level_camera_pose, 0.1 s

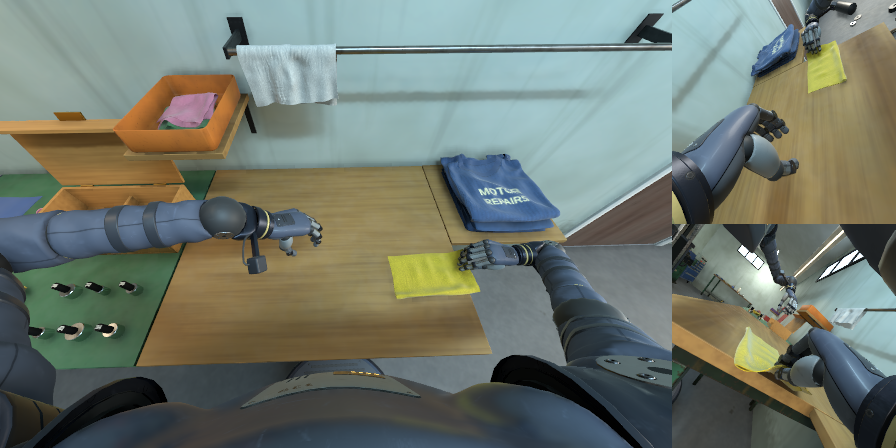R 389 629 288, -71 70 2, -70 -71 -3, 0, tips 14 40 126, 21 53 126, 3 51 127, -13 47 122, -28 49 109. L -80 492 281, 9 100 5, -87 10 -48, 44, tips 15 -18 124, 21 -76 126, 4 -76 126, -13 -77 122, -28 -78 109. Base. Head -3 54. Camera 1454, 0 81 58, 100 0 0
R597657322429570502430429497000t500500500i500500500m500500500r500500500l500500500 L480623320509600505413510452044t500500500i500500500m500500500r500500500l500500500 B500500500 E500500

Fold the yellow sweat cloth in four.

R597655322433574500426433497000t503524491i499485494m501491496 L480623320509600505413510452043t500499500
